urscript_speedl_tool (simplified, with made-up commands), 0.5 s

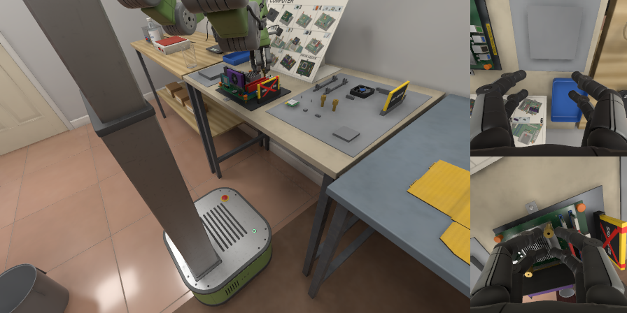R 61 320 864, 0 100 0, 25 0 -97, 18, tips 18 -17 147, 18 17 146, -18 10 143, -18 -10 143. L -82 250 1112, 0 100 0, -56 0 83, 72, tips 18 44 147, 18 -44 147, -18 -44 147, -18 44 147. Base. Camera 1193, -9 66 74, 99 13 0

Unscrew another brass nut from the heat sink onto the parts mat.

right: speedl(in_tool([0.020, -0.032, -0.001, 0.00, 0.00, 2.21]), a=5)
right: rq_move(214)
right: set_thumb([0.000, -0.002, 0.000])
right: set_index([0.000, 0.002, 0.000])
right: set_middle([0.000, 0.010, 0.004])
right: set_ring([0.000, -0.012, 0.005])
left: speedl(in_tool([0.000, 0.000, 0.000, 0.00, 0.00, 0.00]), a=5)
left: rq_move(110)
left: set_thumb([0.000, 0.000, 0.000])
left: set_index([0.000, 0.000, 0.000])
left: set_middle([0.000, 0.000, 0.000])
left: set_ring([0.000, 0.000, 0.000])
set_base([0.000, 0.000, 0.000])
